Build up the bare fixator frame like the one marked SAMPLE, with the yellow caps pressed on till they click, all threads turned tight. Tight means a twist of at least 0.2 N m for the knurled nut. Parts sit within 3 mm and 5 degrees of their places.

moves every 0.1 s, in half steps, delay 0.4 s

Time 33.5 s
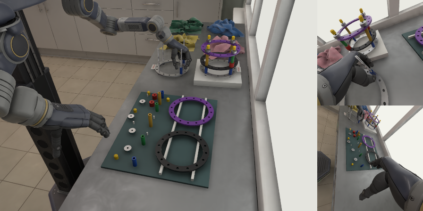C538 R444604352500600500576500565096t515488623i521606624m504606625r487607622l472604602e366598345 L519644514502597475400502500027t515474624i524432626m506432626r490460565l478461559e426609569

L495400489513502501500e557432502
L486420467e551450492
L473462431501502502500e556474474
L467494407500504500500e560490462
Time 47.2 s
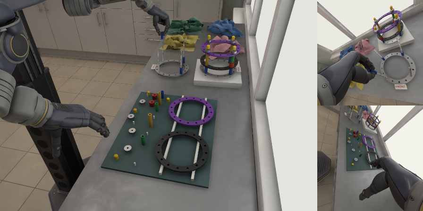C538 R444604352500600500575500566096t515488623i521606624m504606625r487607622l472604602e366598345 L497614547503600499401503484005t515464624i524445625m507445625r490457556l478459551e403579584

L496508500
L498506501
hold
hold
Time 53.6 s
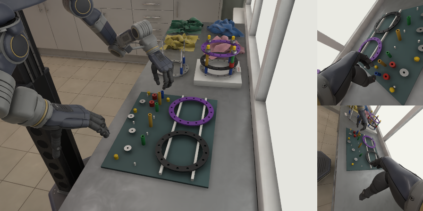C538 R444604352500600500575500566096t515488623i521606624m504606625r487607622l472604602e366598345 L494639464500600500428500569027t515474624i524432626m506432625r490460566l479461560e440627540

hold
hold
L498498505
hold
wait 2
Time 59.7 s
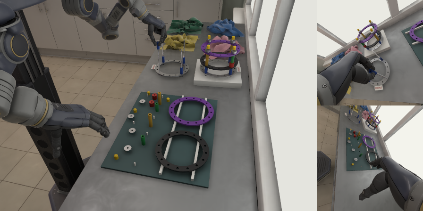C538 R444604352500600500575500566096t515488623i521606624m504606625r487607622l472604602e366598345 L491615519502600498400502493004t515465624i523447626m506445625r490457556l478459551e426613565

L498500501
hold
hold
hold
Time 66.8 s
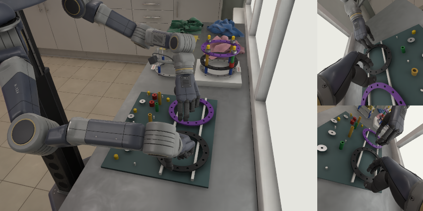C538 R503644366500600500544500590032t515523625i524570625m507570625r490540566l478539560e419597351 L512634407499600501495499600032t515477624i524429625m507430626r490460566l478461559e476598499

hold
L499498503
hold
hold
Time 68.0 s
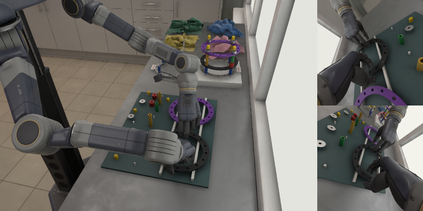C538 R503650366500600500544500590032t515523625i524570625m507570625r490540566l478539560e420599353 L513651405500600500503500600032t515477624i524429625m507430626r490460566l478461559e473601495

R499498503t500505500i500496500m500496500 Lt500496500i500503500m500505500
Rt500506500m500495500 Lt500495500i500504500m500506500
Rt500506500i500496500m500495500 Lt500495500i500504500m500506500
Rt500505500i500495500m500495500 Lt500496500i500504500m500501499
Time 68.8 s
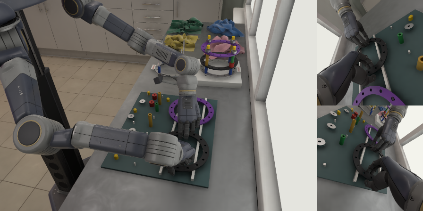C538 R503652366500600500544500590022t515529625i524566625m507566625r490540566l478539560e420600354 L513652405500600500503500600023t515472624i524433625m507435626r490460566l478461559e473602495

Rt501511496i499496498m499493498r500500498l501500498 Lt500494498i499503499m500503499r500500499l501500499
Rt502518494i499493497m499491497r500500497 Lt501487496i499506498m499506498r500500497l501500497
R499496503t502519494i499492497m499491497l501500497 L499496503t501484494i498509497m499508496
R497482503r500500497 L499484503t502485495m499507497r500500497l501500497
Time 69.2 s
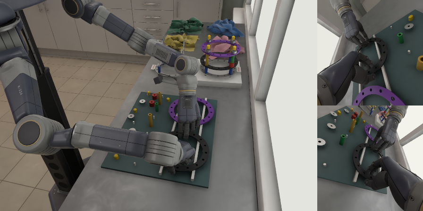C538 R503652366500600500544500590019t515530625i524563626m507565625r490540566l478539560e420600353 L513652405500600500503500600019t515469625i524436626m507434626r490460566l478461559e473602495

R497464503r500500497l501500497 L497466503t502484495i499509497m500508497r500500497l501499497
R497444503 L497442503
R497424503r500500497l500500498e506468484 L497424503r500500497l500500498
R499412507m500491496l500500498e508462483 L497414508r500500497l500500498
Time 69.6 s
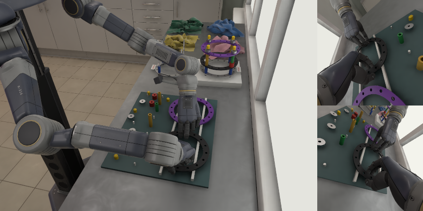C538 R503651366500600500544500590016t515532624i524562625m506563625r490540563l479539557e420600353 L513651405500600500503500600016t515467624i523437625m506435625r490460563l479461557e473602495

R498412516e510464487 L496412517
R497426540r500501497l500501498 L497426540
R499444564 L497444564r499499498l500499499e510492550
R498466581500498500500 L496466582e504506566
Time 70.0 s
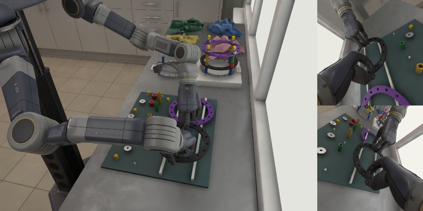C538 R503638366500600500543500590016t515532624i524562625m506563626r490540560l479539554e419596351 L513638405500600500503500600016t515467624i524437625m507436625r491460560l479460554e475598496

R497482590r500501499l500501499 L495484591e497516569
R496492593 L496492593500498500500r500498499l500499499
R495492591 L497492590
R497492590r499502499l500501499e522502517 L495492591
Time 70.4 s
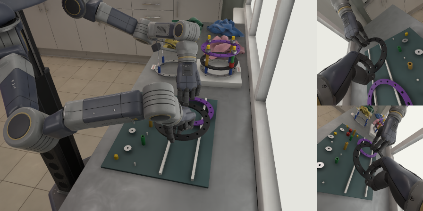C538 R503624376500600500543500590016t515532624i524562625m507563625r490541557l478540552e421591349 L512623415500600500503500600016t515467624i524437625m507436625r490460557l479460552e478594503

R497490590e525496518 L495492591
R495490591e528498521 L495490591
R495492591500498500500e532500525 L495490591
R497492590e534498529 L495492591
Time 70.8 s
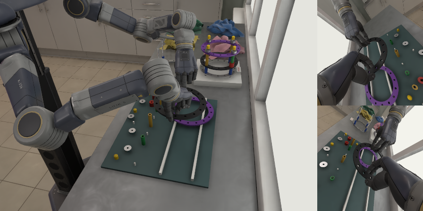C538 R503622396500600500543500590016t515532624i524562625m507563625r490542556l478541551e423593352 L512622435500600500502500600016t515467624i524437625m507436625r490458556l478459551e476599518

R497490590e535494531 L497492590501498502500
R495490591e536492533 L497492590
R496492588e536492535 L494492589
R496492588e538490538 L494492589
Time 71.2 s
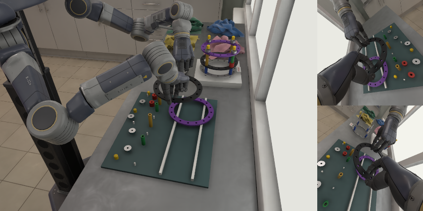C538 R503620416499600500542501591016t515532624i524562625m507563625r490543556l478542551e429593356 L512620455500600499502501600016t515467624i524437625m507436625r490458556l478458551e471603532

R496490588e538490543 L496490588
R496490588502498499500e539488546 L496490588
R496492582 L496492582
R495494550 L496494552
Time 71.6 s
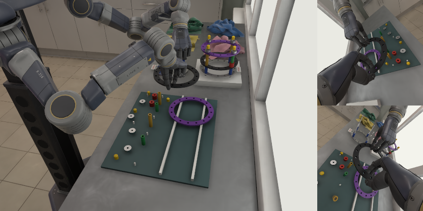C538 R503619436499600500542501591016t515532624i524562625m507563625r490543556l478542551e437591363 L511619475500600499501501600016t515467624i524437625m507436625r490458556l478458551e464605542

R497496514 L495496515502498499500
R498498496t503517495m499490496
L498498494
hold
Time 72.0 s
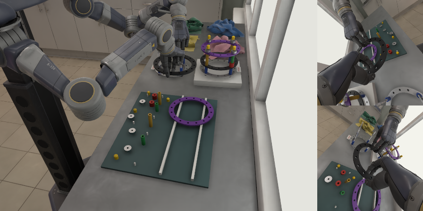C538 R502617455499600500541500591016t515532624i524562625m507563625r490543556l478542551e446588373 L511617494500600499501501600016t515467624i524437625m507436625r490458556l478458551e458606551

hold
R496498500 L497498499
R494498496
hold
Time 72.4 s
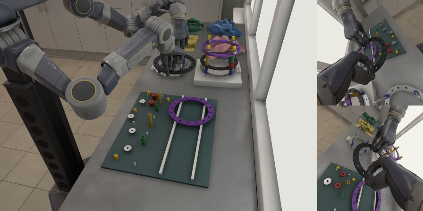C538 R502617455500600500541500591016t515532624i524562625m507563625r490543556l478542551e446588374 L511617494500600500500500600016t515467624i524437625m507436625r490458556l478458551e458606552

hold
hold
Lt503484495m499507498
R497498519 L496496521
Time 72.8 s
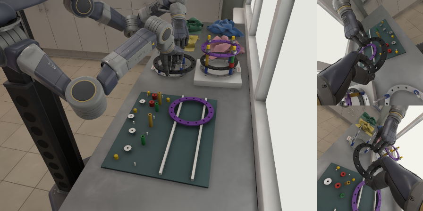C538 R502617455500600500541500591016t515532624i524562625m506563625r490543556l478542551e446588374 L511617494500600500500500600016t515467624i524437625m507435625r490458556l478458551e458606551

R497494555 L496494556e483490527
R497490584 L495492585e473476548
R496490593 L494492594e470464556
R495492591499500498500 L495490591e470464552
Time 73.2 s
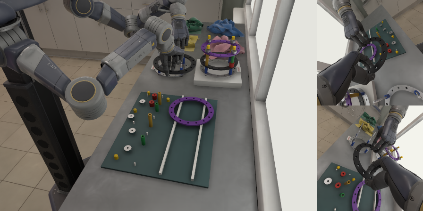C538 R502617456500600500541500591016t515532624i524562625m506563625r490543556l478542551e446588374 L511617494500600500501500600016t515467624i524437625m506435625r490458556l478458551e458606551

R495490587 L496490588e472462547
R495490585 L495490587500498500500e472464542
R495490587502498499500 L495490587e473460540
R495492587 L494492587e477458534
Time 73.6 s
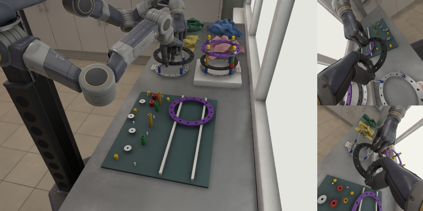C538 R502616474500600500541500591016t515532624i524562625m507563625r490543556l478542551e452585384 L510616513500600500500500600016t515467624i524437625m506435625r490458556l478458551e452601561

R495490587 L494492587e480456530
R495496576 L494496578e482460525
R494506563 L496504562e488476514
R497516540 L496514541503498501500
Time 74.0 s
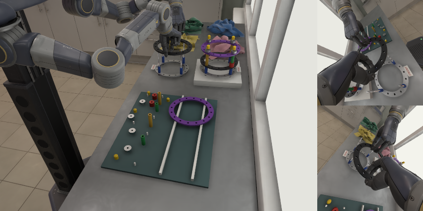C538 R502614493500600500540500592016t515532624i524562625m506563625r490543556l478542551e457581400 L510614532500600500500500600016t515467624i524437625m506435626r490458556l478458551e445593570

R498522516 L496522517
R498520501500500500500 L497520503
R497508497
Rt501517495m499489495
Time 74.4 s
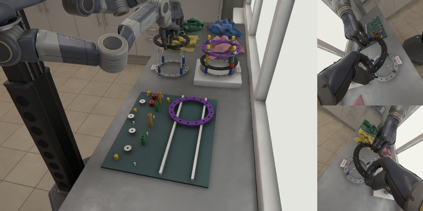C538 R502615510500600500540500592016t515532624i524562625m506563625r490543556l478542551e458578416 L510615549500600499499501600016t515467624i524437625m506435626r490458556l478458551e441586576

hold
hold
R497498497501498497500 L497498497500498496500
R498500496500496494500 L495498498500496494500
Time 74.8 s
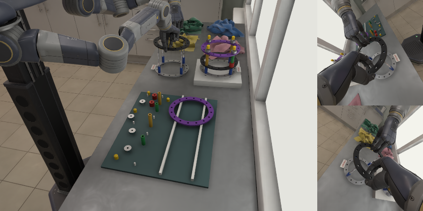C538 R502618511499600500540500592016t515532624i524562625m506563625r490543556l478542551e457579418 L510618550499600500499500600016t515467624i524437625m506435626r490458556l478458551e440587576

R498500496500496494500 L493500499500496494500
R497502497500498496500 L493502499
R497504497 L496504500
R497506497 L497506499
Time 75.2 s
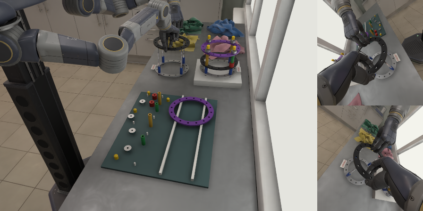C538 R502618511501600500539500592016t515532625i524562625m506563625r490543556l478542551e457579418 L510618550501600500498500600016t515467624i524437625m506435626r490458556l478458551e440588576

R498506496 L499506498t503485495i498510497m500508497
R498506496 L497506499
R497506497 L497506499
R497508497 L497506499
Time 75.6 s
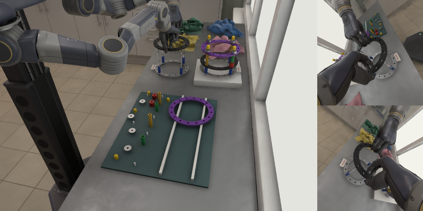C538 R502619511504600500537499593016t515532625i524562625m506563625r490543556l478542551e457580417 L509619550503600500497500600016t515467624i524437625m506435626r490458556l478458551e437589576

R497506497 L497506499
hold
hold
hold
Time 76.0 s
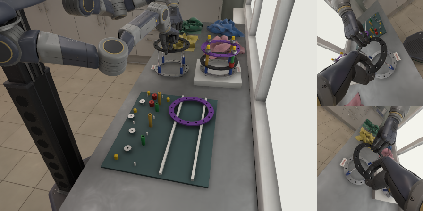C538 R502621511503600500537499593016t515532625i524562625m506563625r490543556l478542551e457581417 L509621550503600500497500600016t515467624i524437625m507435626r490458556l478458551e437590576

R497518497 L495518498
R497540497 L495540498e496516495
R497554499 L497554499e495520493
R497558499 L498558501e496522491
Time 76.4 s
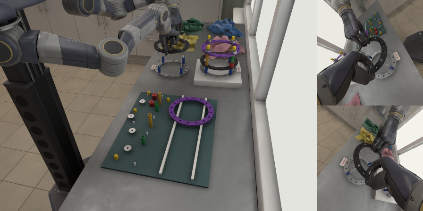C538 R502622511503600500537499593016t515532625i524562625m506563625r490543556l478542551e457582417 L509622550503600500497500600016t515467624i524437625m507435626r490458556l478458551e437591576

R496560500 L497558499e497524488
R497556497 L497554499e498522490
R497544497 L497544499e501516491
R497530497 L497532497e501512493
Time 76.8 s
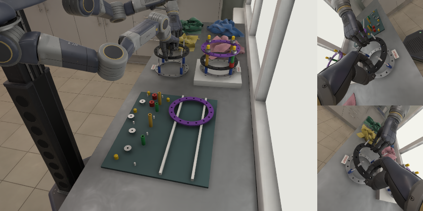C538 R502632511503600500537499593016t515532625i524562625m506563625r490543556l478542551e456586417 L509632550503600500497500600016t515467624i523437625m507435625r490458556l478458551e436594575

R497516497 L497514499
L497502499
hold
hold
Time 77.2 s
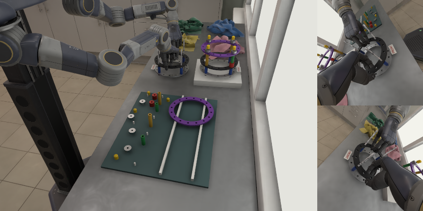C538 R502643511503600500537499593016t515532625i524562625m506563625r490543556l478542551e454591418 L509643550503600500497500600016t515467624i523437625m507435625r490458556l478458551e435599573

Rt501508498i499496499m500494498 Lt501492498i499505499m500504499
Rt500501500i500499500m500499500 Lt501500500i500501500m500501500
Rt500499500i500502500m500502500 Lt500502500i500499500m500499500
Rt500497500i500503500m500503500 Lt500503500i500497500m500497500
Rt500496500i500504500m500503500 Lt500503500i500496500m500496500
Rt500492500i500507500m500506500r500499502l500499501 Lt500507500i500494500m500495500r500501502l500501501
Rt500494500i500504500m500504500r501497504l501497503 Li500496500m500497499r500503503l501503503
Rr500499505l500499504 Li500498500r500502506l500502505
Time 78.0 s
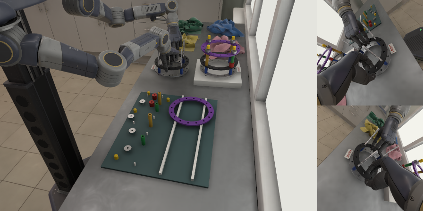C538 R502644511503600500537499593018t515531625i524563625m506565626r490543556l478542551e453592418 L509644550503600500497500600019t515469624i524436626m507434626r490458556l478458551e435600572

Rr500499503l501498504 Lr500501504l500501503
Rr500501504l501499506 Lt500501500r500500503l500500502
R497496499 Lm500501500r500500502l501500502
R497494499r500501503 L497496497r500500502
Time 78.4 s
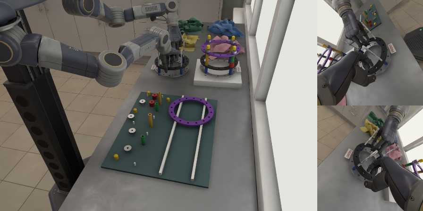C538 R502644511504600500537499593031t514524625i524570625m506570626r490542558l478541552e453592418 L509644550503600500497500600030t515475624i524430625m507429626r490459558l478460552e435600572

R497484499i500501500r500500502 L497486497r500500502
R497470499 L497470499500498500500r500500502l500500502
R497448497r500499501e512470497 L497450499500496500500r500500502
R497426497r500499501 L497430499500494500500l500500502
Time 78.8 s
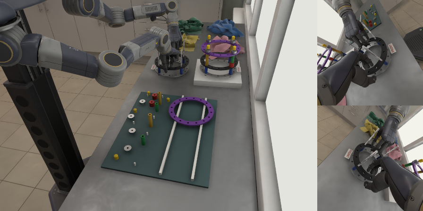C538 R502644511504600500537499593032t514523625i524570625m506571626r490542563l479539558e453592418 L509644550503600500497500600032t515476624i524430626m507429625r490460562l478461556e435600572

R497408497 L497412499500494500500
R496396500r500499501 L497402497500492500500e507458517
R493398488500502500500 L495402489500488500500e504460516
R485408465500504500500 L493412473498482501500e501468513
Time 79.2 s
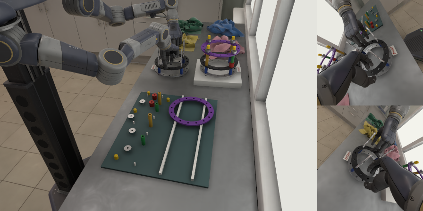C538 R502638511504600500537499593033t514523625i524571625m506571626r490541565l479539559e455589418 L509638550503600500495500600032t515476624i524430626m507430625r490460565l479461558e435598573

R476434438501506502500 L489440448498476501500
R468466414501508502500 L484480426500468500500
R462490401501510502500e492510404 L482506416500464500500
R461496397498512501500 L483516414498464501500
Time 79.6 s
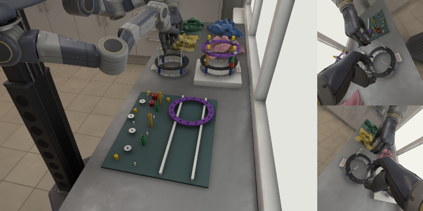C538 R502617510504600500538499593033t514523625i524571625m506571626r490540566l479539559e458579416 L509618549503600500488500599032t515476624i524430626m507430625r490460566l479461559e436590577

R461498397498512501500 L484516416498464501500
R462498399499512503500 L484516420498464501500e490524491
R462498399501512502500 L484514420498464501500e497514493
R462498399501510502500 L483514418500464500500e507514491
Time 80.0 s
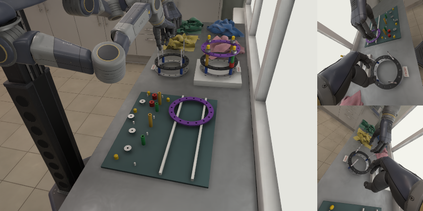C538 R496607493503600500543498590033t514523625i524571625m506571626r490540566l479539559e457578399 L506612535503600501466500594032t515476624i524430626m507430625r490460566l479461559e432592577

R461498397499510503500 L483514418500464500500e517514489
R463496396499512503500 L484514420498464501500e526512485
R463496398499512503500 L484514420498464501500e538510482
R462496399501510502500 L484514420498464501500
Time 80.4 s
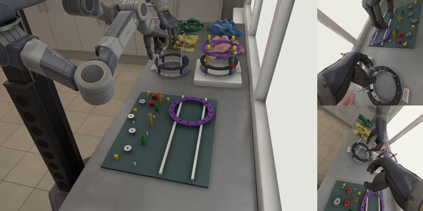C538 R487607471503600500552498586033t514523625i524571625m506571626r490540566l479539559e450582378 L503615517502600501442501581032t515476624i524430626m507430625r490460566l479461559e430597575

R462498399501510502500e420518434 L484514422498464501500
R462498399499512503500e416514440 L484514420500464500500
R461496397499512503500e411516449 L484514420500464500500
R462496399500510500500e403520456 L484514420497464499500
